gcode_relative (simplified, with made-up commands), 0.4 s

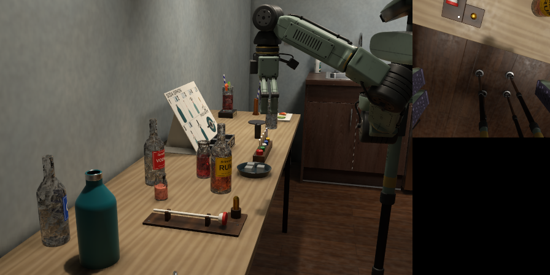R 619 175 324, 0 0 -100, 0 -100 0, 120. Base. Camera 787 1346 558, 0 -97 -26, -100 0 0

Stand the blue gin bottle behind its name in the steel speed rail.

G91 G1 X0.0 Y0.0 Z0.0 A0.0 B0.0 C0.0 S120.0
M100 (base) 7.4 14.9 -0.5
